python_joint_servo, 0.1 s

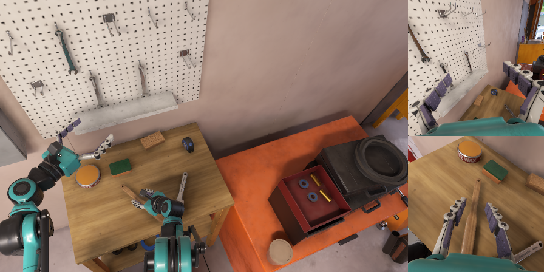R joints -27 37 157 38 62 121, 474 197 87, 18 69 -70, 97 -25 0, 48. L joints 38 -34 89 84 44 97, 466 293 562, 99 -11 -7, -10 -99 6, 116. Torso joints 168. Camera 97 -146 1313, 54 15 -83, 38 -92 8
right.servo_j([-0.463, 0.651, 2.739, 0.661, 1.076, 2.116])
right.gripper.move(0.048)
left.servo_j([0.664, -0.592, 1.561, 1.471, 0.773, 1.699])
left.gripper.move(0.116)
torso.move(0.168)

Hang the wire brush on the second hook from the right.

right.servo_j([-0.463, 0.644, 2.733, 0.661, 1.076, 2.115])
left.servo_j([0.666, -0.593, 1.554, 1.471, 0.774, 1.699])
torso.move(0.158)
